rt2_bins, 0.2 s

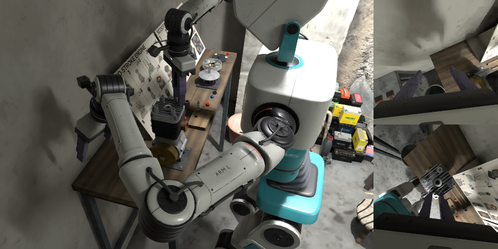R 366 44 256, 0 0 -100, 77 -64 0, 21. L 508 318 230, 42 -7 -91, -18 -98 0, 93. Base. Camera 34 773 824, 29 -70 -65, -92 -39 0

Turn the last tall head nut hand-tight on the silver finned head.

0 128 128 128 128 128 207 213 128 128 128 128 128 128 70 128 128 128
